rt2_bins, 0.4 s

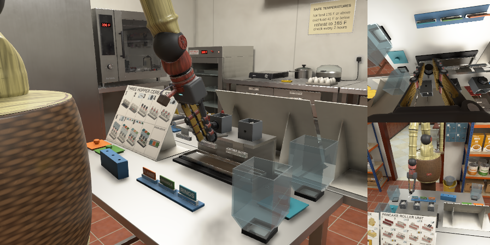R 505 -211 198, 41 -14 -90, 32 95 0, 24. Base. Camera -208 -598 435, 81 53 -24, 54 -84 -2

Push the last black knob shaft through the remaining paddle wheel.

0 147 103 123 123 110 144 226 128 128 128
